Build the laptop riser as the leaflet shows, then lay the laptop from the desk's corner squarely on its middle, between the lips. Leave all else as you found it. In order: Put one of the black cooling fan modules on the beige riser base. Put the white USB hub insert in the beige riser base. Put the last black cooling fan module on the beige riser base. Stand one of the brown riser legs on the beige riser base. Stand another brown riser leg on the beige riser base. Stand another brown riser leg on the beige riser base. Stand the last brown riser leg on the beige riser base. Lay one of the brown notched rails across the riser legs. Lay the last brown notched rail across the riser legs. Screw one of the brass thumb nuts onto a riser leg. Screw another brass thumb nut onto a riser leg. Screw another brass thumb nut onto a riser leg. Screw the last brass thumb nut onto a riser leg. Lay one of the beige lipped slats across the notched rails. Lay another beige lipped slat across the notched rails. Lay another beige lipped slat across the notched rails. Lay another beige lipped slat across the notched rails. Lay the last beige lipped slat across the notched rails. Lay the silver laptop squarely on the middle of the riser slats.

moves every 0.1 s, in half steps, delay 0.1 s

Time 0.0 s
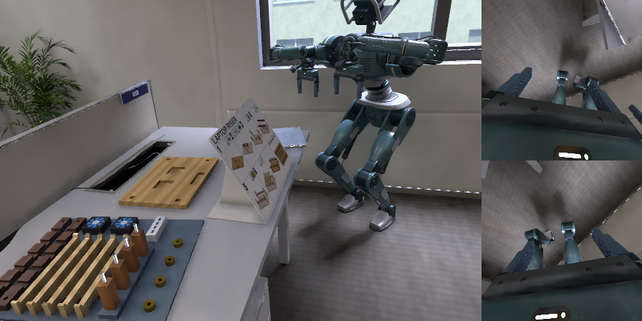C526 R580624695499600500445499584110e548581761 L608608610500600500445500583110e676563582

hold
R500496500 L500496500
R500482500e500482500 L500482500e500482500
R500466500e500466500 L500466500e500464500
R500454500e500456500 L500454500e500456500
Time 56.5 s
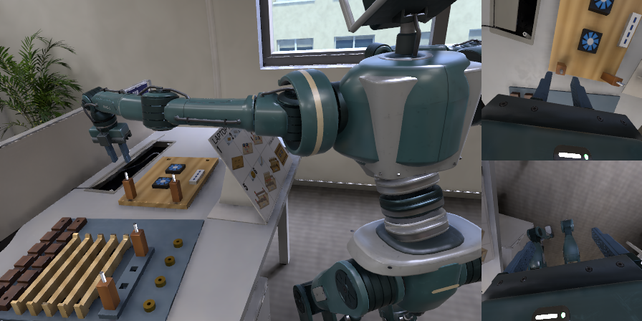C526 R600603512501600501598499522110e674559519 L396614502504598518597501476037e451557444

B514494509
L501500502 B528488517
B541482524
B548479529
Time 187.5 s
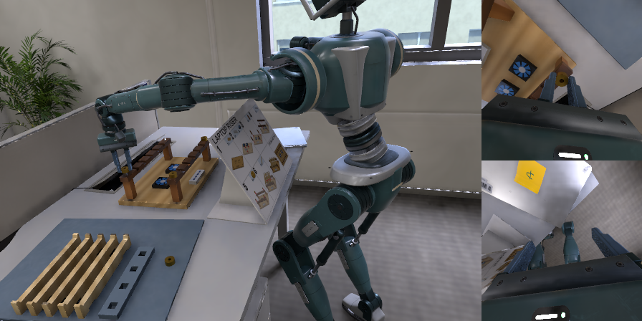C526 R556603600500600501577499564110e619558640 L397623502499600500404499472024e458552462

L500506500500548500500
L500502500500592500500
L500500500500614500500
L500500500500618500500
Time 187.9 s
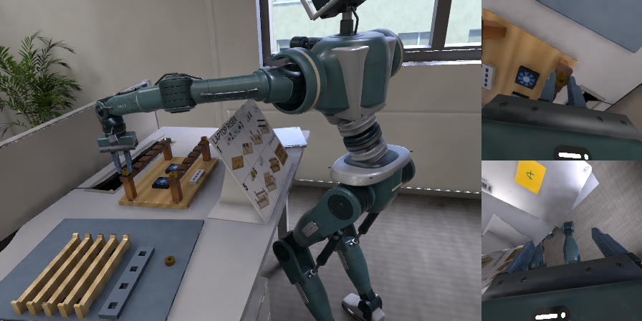C526 R556603600500600501577499564110e619558640 L397624502500600500402500519024e458553462

L500500500500616500500
L500500500500616500500
L500500500500618500500e502498499
L500500500500618500500
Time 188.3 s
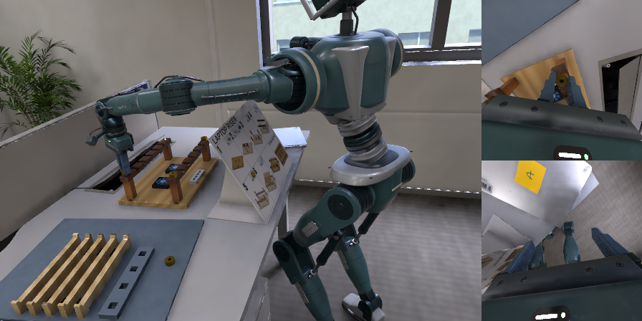C526 R556603600500600501577499564110e619558640 L397624502500600499443500582024e458555462

L500500500500618500500
L500500500500618500500
L500500500500618500500e497498504
L500500500500618500500
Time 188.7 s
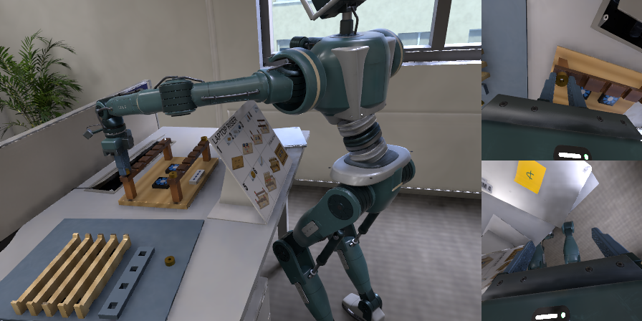C526 R556603600500600501577499564110e619558640 L397624502499600500539500592024e458554462

L500500500500616500500
L500500500500616500500
L500500500500618500500
L500502500500618500500e499496503
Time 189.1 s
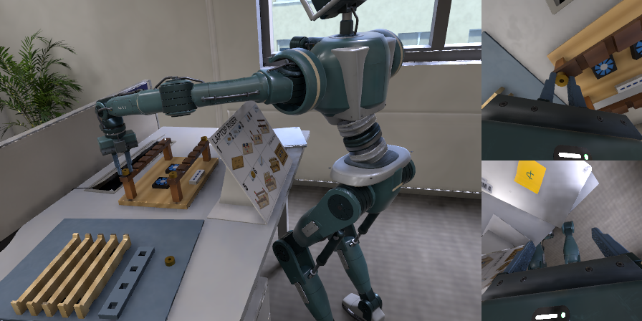C526 R556603600500600501577499564110e619558640 L396624502499600500596501528023e458555461

L500502500500618500500
L500500500498618501500
L500500500498616501500
L500502500500616500500
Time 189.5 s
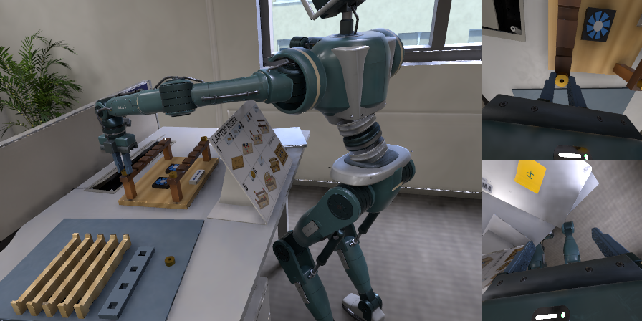C526 R556603600500600501577499564110e619558640 L397624502499600500582500443023e458555461

L500502500500618500500e501498502
L500502500500618500500
L500502500498618501500
L500502500500610500500
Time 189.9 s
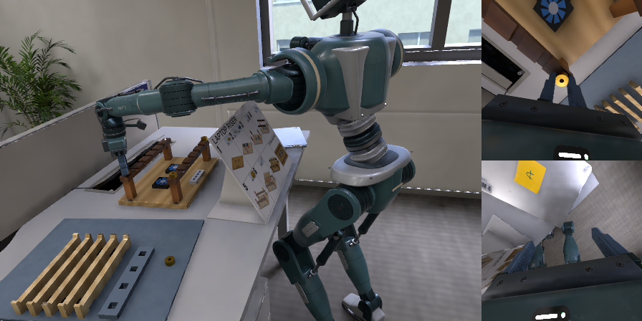C526 R557603600500600501577499564110e619558640 L397624502500600500519500402023e458555462

L500502500500568500500
L500500500500524500500
hold
hold
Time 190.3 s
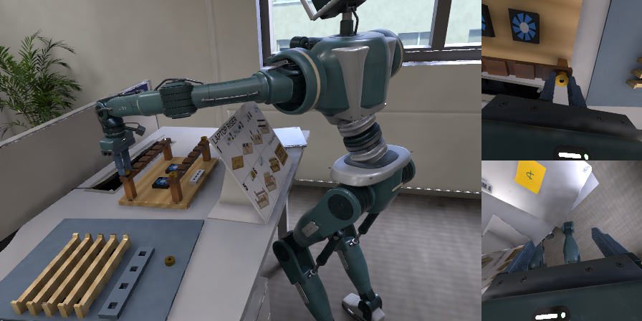C526 R556603600500600501577499564110e619558640 L397624502500600500466500406023e458556461

L500500500500450500510e501492502
L500500500500400500509
L500500500500384500500
L500500500500384500500
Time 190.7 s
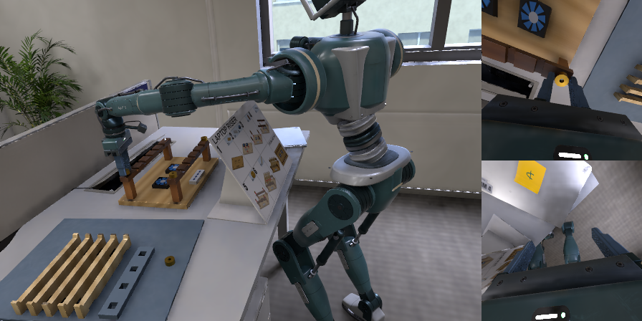C526 R556603600500600501577499564110e619558640 L397624502500600500513500401032e458555462

L500500500500382500500
L500500500500382500500e501494502
L500500500500382500500
L501498502500382500500
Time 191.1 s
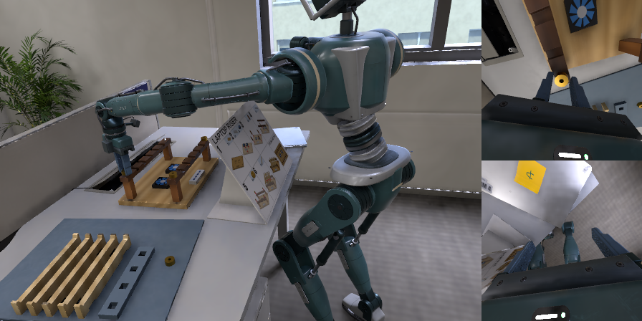C526 R556603600500600501577499564110e619558640 L397624502500600500579500439032e458555462

L500498500500382500500
L500498500500382500500e499496503
L500500500500382500500
L500500500501382502500
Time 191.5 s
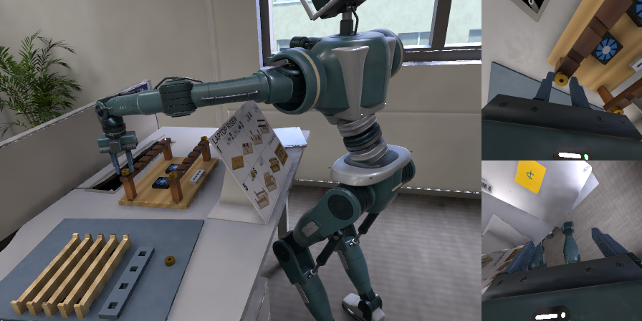C526 R557603600500600501577499564110e619558640 L397624502500600499594501534032e458555462

L501500497500382500500
L500500500502382499500e501494502
L499500503502382499500
L500500500500382500500
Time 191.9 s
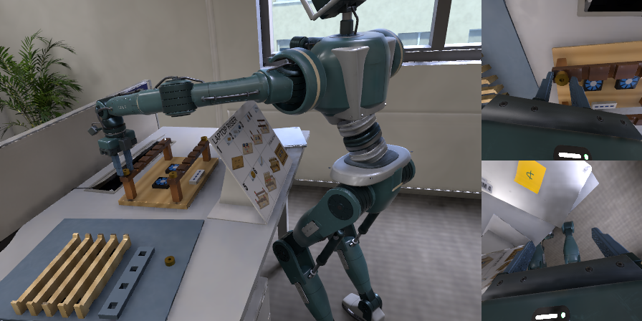C526 R556603600500600501577499564110e619558640 L397624502500600500532500595032e458554462

L501500497500382500500
L500500500500382500500e501494502
L500500500500382500500
L498498501500382500500
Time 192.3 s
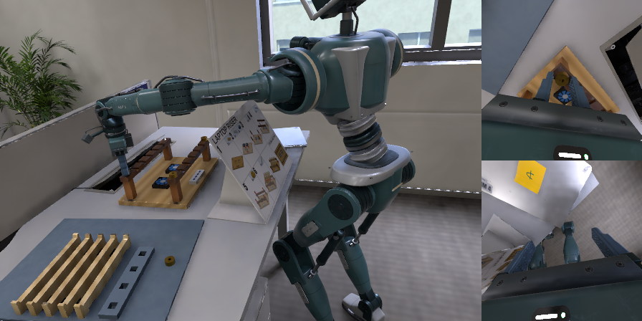C526 R557603600500600501577499564110e619558640 L397624502500600499446500584032e458554462

L500500500500382500500
L500500500501382502500e503496496
L502500499501382502500
L500500500502390499500
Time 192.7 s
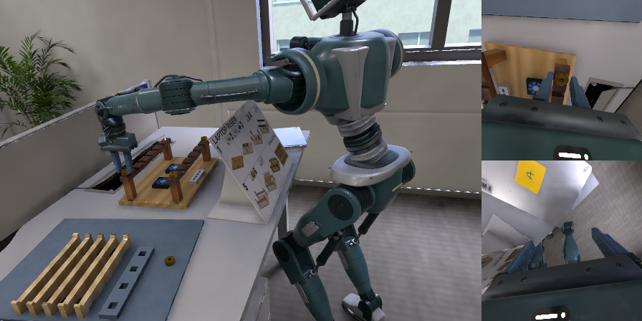C526 R556603600500600501577499564110e619558640 L397624502499600499402500521032e458554462

L500502500500432500500
L500500500500484500484
L500498500500546500500
L500500500500594500500e499494503
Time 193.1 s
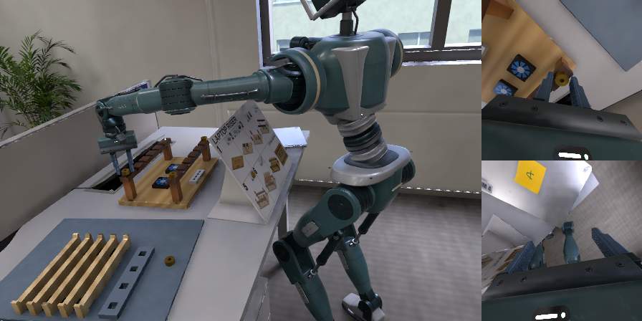C526 R556603600500600501577499564110e619558640 L397624502500600500404499471032e458554462

L500502500500616500500
L500502500500618500500
L500502500500618500500
L500502500500618500500
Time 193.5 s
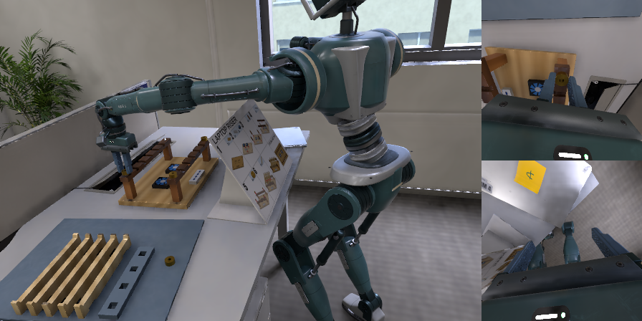C526 R557603600500600501577499564110e619558640 L397624502500600500418500557025e458554462

L500502500500620500500
L500502500500620500500e501494502
L500502500500618500500
L500502500500618500500
